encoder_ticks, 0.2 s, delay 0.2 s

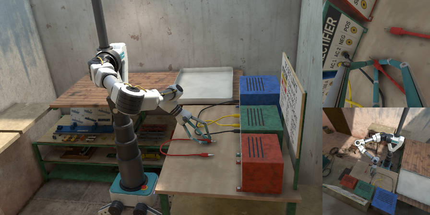R joints 86 52 -109 127 -152 72 95, 542 -187 22, 68 -5 -73, -73 6 -68, 17, tips 0 -14 199, 14 7 199, -14 7 199. Torso joints 392. Base. Camera 723 -1508 867, -26 86 -43, 96 24 -11
3032,2645,807,3487,322,2872,3133,17,0,-14,199,14,7,199,-14,7,199,392,0,0,2048

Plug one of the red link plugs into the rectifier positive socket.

3093,2749,795,3434,348,2714,3000,2,0,-1,193,-7,-3,191,5,-3,191,392,0,0,2048
